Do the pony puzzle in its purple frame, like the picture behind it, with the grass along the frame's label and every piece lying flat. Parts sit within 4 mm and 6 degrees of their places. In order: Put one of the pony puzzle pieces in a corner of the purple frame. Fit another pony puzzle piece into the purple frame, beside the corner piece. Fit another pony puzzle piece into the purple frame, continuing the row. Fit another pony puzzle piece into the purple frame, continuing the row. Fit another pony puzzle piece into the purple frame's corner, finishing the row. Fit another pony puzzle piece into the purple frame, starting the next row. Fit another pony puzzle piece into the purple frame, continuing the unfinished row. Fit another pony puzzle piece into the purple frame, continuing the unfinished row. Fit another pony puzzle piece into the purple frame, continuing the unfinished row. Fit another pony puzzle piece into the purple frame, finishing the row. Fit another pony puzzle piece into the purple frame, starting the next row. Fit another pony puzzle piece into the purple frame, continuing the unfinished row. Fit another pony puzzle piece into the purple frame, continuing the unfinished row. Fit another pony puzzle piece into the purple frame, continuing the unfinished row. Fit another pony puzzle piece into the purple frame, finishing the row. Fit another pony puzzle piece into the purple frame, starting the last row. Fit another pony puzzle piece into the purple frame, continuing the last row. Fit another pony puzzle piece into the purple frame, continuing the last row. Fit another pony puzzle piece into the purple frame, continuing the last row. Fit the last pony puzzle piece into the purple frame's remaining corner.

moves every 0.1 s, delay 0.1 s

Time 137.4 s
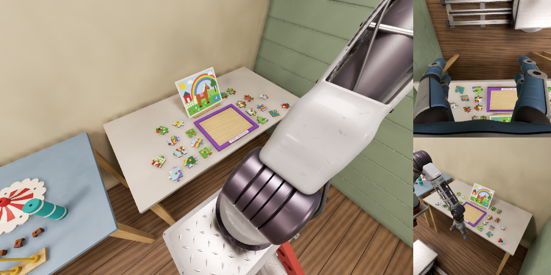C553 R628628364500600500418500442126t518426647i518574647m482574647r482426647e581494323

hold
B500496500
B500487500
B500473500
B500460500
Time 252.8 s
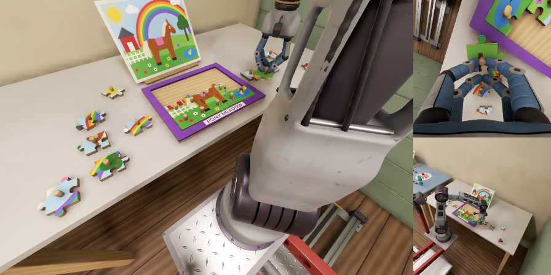C552 R551563377501600500406501534007t518489647i518512647m482506646r482494646e532466291

R467500499500462500500
R466500498500462500500
R465501498500463500500
R463502497500464501500
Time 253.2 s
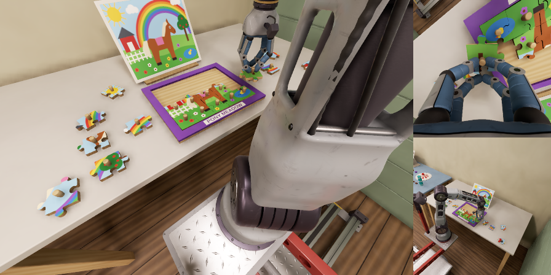C552 R537563377501600501402501480007t518489647i518512647m482506646r482494646e530466289

R463504497500468501500
R471508497500478500500
R480513498499489500500
R490515499
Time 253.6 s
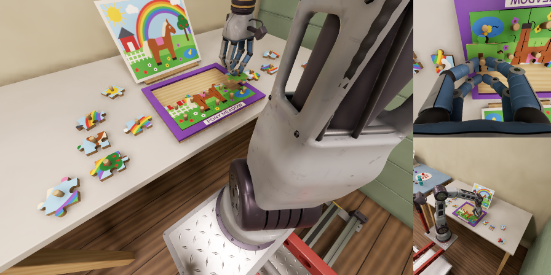C552 R523565375501600501417501444007t518489647i518512647m482506646r482494646e528465287

R497513500
hold
hold
R500500500
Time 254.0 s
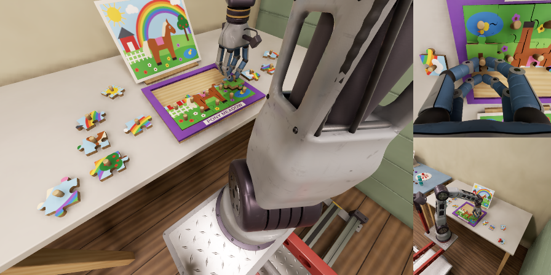C552 R522570375500600500418500443007t518489647i518512647m482506646r482494646e528466290

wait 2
R500502501500500501500
R501504502
R501504502
R500503501
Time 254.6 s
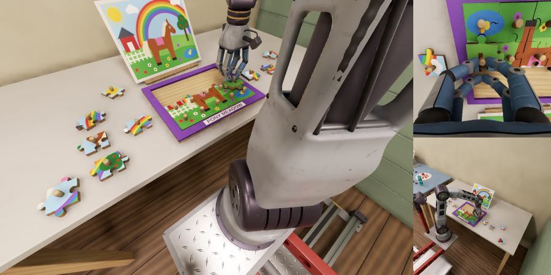C552 R522571376499600500418499443007t518489647i518512647m482506646r482494646e528466291

R500503500
R500503500
R500503500
R500504500
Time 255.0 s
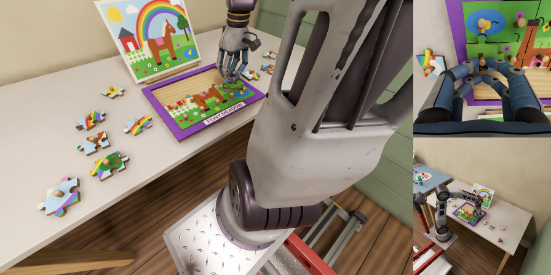C552 R522572376499600500418499443007t518489647i518512647m482506646r482494646e528466292

R500505500
R500504500
hold
R500501499
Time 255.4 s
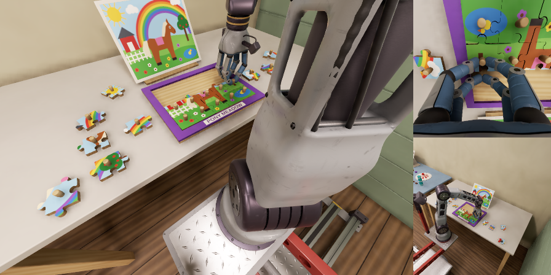C552 R522574376499600500418499443007t518489647i518512647m482506646r482494646e528466293

R500501499
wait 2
R500501500t500504499i500494498m500497499r500503499
Rt500501500i500499500m500499500r500501500
Rt500499500i500501500m500501500r500499500
Ri500501500
Rt500499500i500501500m500501500r500499500
Rt500498500i500502500m500501500r500499500
Rt500494500i500506500m500505500r500495500
Rt500491499i500508499m500509500r500491500
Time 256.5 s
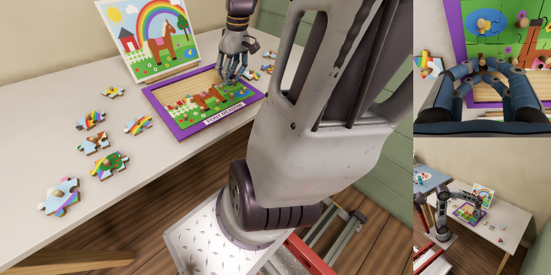C552 R522574376499600500418499443011t518487647i518514647m482508646r482492646e528466293

Rt500491499i500508499m500509500r500491500
Ri500507500
Rt500498500i500501500
Rt500502500i500497500
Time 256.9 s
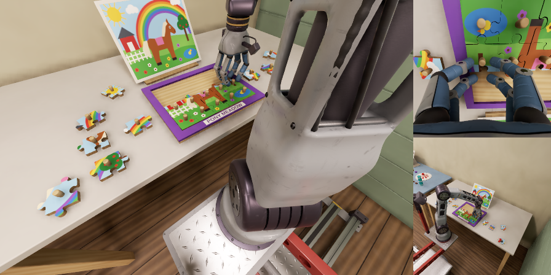C552 R522574376499600500418499443028t518478646i518522646m482517646r482483646e528466293

Ri500496499m500496499r500504499
Rt500505499i500492498m500492498r500509498
R500495500t500504499i500493498
R500487500t500504499r500505498
R506479503500502500500t500499501i500503502m500507502r500493502
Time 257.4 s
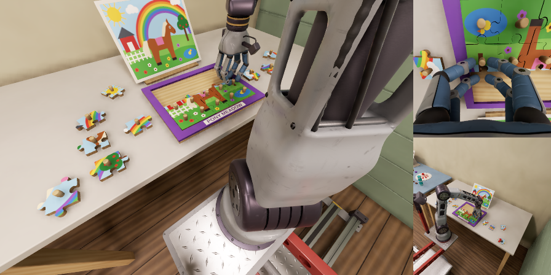C552 R522574376499600500418499443017t518483645i518515645m482511645r482489645e528466292

R518475508500506500500
R532479514500511500500
R545488520500517500500
R553496524499522500500
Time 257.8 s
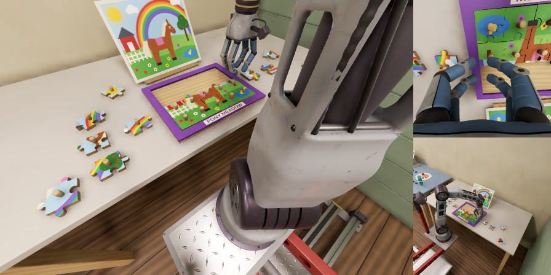C552 R529564379499600500414499450019t518482646i518517646m482517646r482483647e529466291

R556499525499526500500
R557500525500528499500
R557501524500530499500
R557501523500532499500
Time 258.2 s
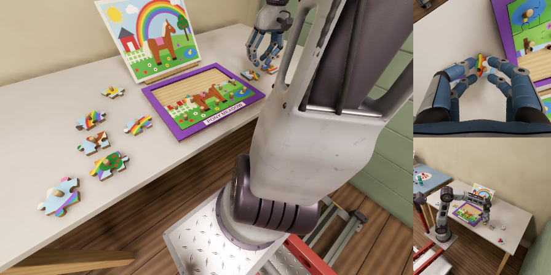C552 R551563389498600500401498483020t518482646i518518647m482518647r482482647e534468302

R557500523500533499500
R557500523500532499500
R557500522500531499500
R557500521501531498500
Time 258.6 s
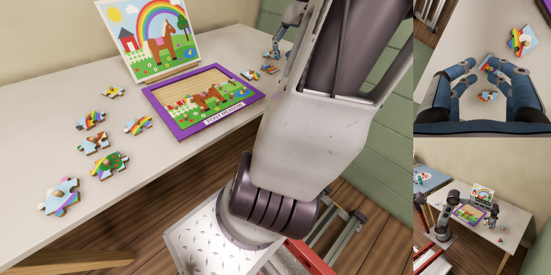C552 R575563398499600500404499529020t518482646i518518647m482518647r482482647e543473314

R556500521501529498500
R553501520500526499500
R550501519500522500500
R544502517500518499500
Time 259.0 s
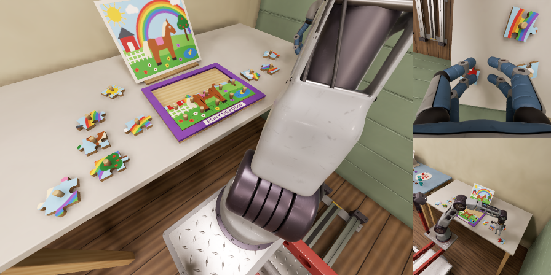C552 R598563406500600500424500565020t518482646i518518647m482518647r482482647e555480325

R538504515501513499500
R528508511501509499500
R518511507
R508511504500501500500
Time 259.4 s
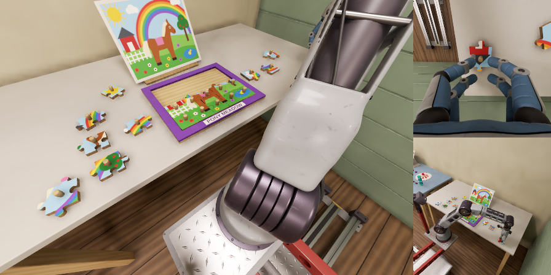C552 R614565413500600500439500579020t518482646i518518647m482518647r482482647e564489333

R503506502
hold
hold
hold
hold
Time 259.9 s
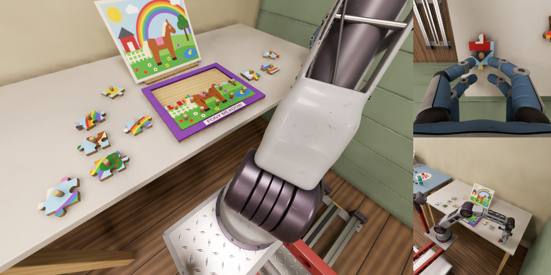C552 R617568414500600500440500580020t518482646i518518647m482518647r482482647e566491335

R500506500
R500512500
R500516500
R500516499t500501500i500498500m500498500r500502500
R500514499t500504500i500495500m500495500r500506500
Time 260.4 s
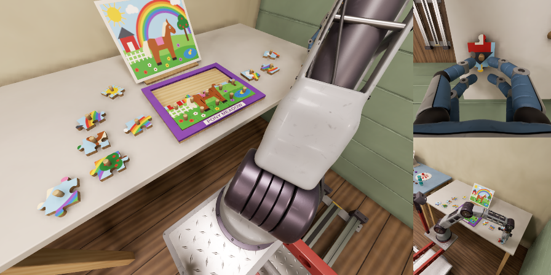C552 R617572414500600500440500580020t518482646i518518647m482518647r482482647e566491335

R500510500
R500506500t500504500i500495500m500495500r500506500
Rt500504500i500495500m500495500r500506500
Rt500504500i500495500m500495500r500506500
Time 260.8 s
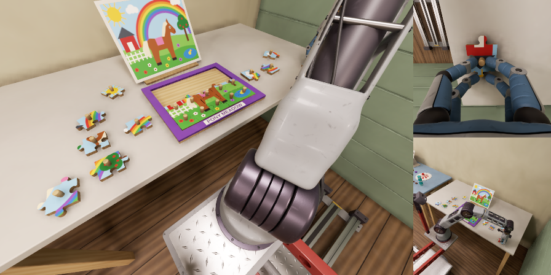C552 R616576413500600500440500580012t518486646i518513647m482513647r482488647e567492336

Rt500499500i500499500m500495500r500506500
Rt500499500m500495500r500505500
Rm500495500
Rt500505499i500493498m500496498r500505498
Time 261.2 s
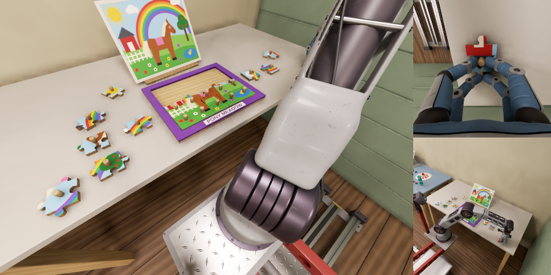C552 R617576413500600500440500580010t518486647i518512647m482508647r482494647e567492336

Rt500508498i500489496m500492496r500508496
Rr500508495
Rt500507497i500490496r500508495
Rr500508496
R500499500t500506498i500491497m500494497r500507497
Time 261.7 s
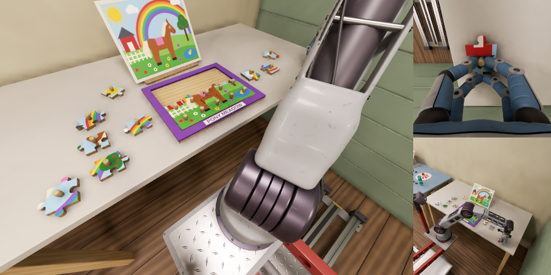C552 R617576413500600500440500580007t518488647i518511647m482507646r482495646e567492336

R500493500t500504498i500493497m500496498r500505498
R499483500
R495471499500498500500
R488464496500495500500i500493498
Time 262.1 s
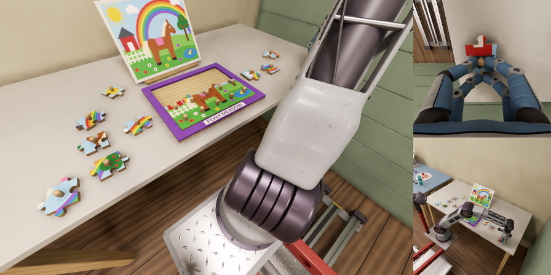C552 R616572413500600500440500580008t518487647i518511647m482507646r482495646e566491335

R473467490500492500500
R459476484500489500500
R450487481499487500500
R447495479499486500500
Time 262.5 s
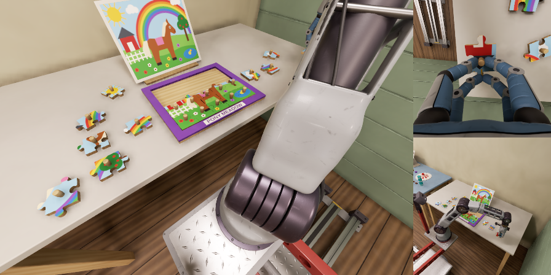C552 R604560409501600501430500571008t518487647i518511647m482507646r482495646e559484328

R445499479500486500500
R445499479500485500500t500506499i500492497m500495498r500506498
R445500479499483501500t500506498i500491496m500494497r500507497
R445500479499482501500t500507498i500490496m500493497r500508497
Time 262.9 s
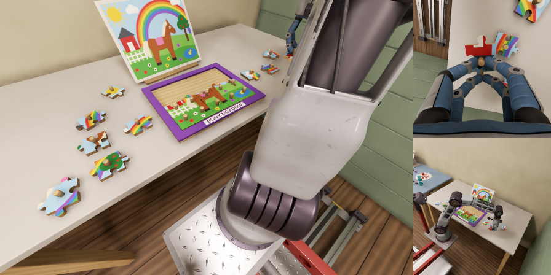C552 R580559399501600500416501555008t518487647i518511647m482507646r482495646e546474316

R445500479500482501500t500507497
R445500479500482500500
R445499478500481500500
R445499478500480501500
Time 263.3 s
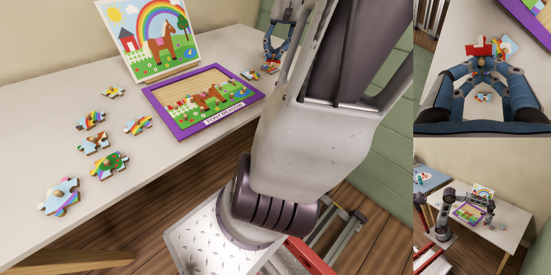C552 R558560392501600501405501531007t518488647i518511647m482507646r482495646e537469305

R445500478499480501500
R444500479499481501500
R444500478500481501500
R445500478500481501500
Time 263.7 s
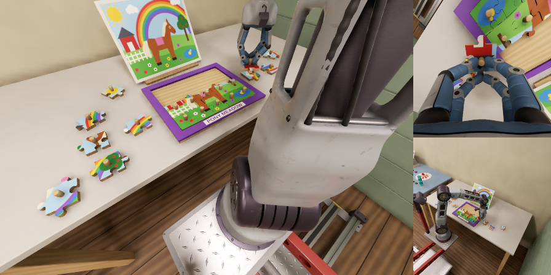C552 R535559383501600500400501503007t518488647i518511647m482507646r482495646e530466294

R445500477500481501500
R444500477499482501500
R444499477499483501500
R445500478500483500500
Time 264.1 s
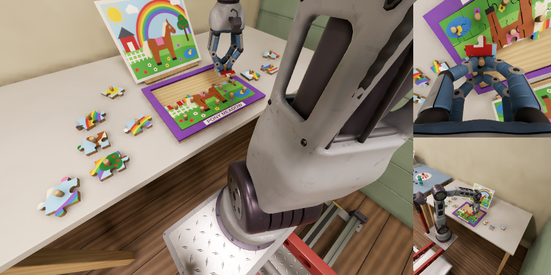C552 R512560373501600500403501477007t518488647i518511647m482507646r482495646e527465286

R445500477500484501500
R445500477499485501500
R446500477499487501500
R447501478500488501500
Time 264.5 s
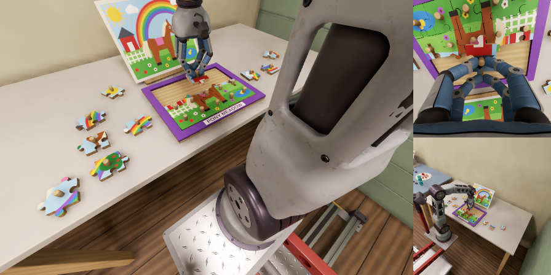C552 R489559364501600500410501456007t518488647i518511647m482507646r482495646e526465282

R452505480500490501500
R459510484499492501500
R472516489499495501500
R484520494
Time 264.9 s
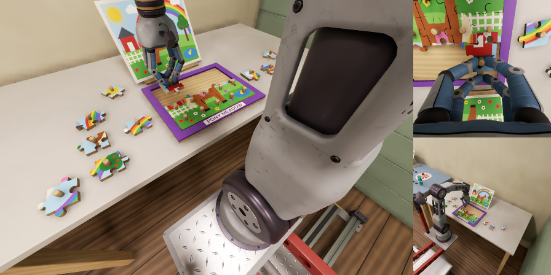C552 R471562356500600500417501444007t518488647i518511647m482507646r482495646e523465284

R493520497t500506498r500507497
R498516499t500504498i500493497m500496498r500504498
R500508500
hold
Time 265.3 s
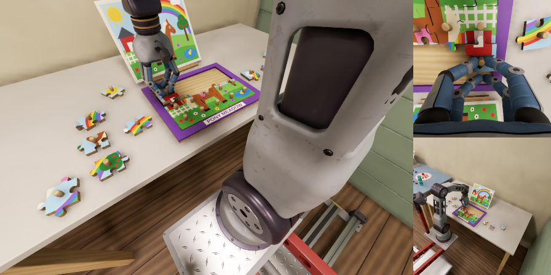C552 R468570355500600500418500443008t518487647i518511647m482507646r482495646e520466287

hold
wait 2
R499502501
R499503501500501501500
R499504501
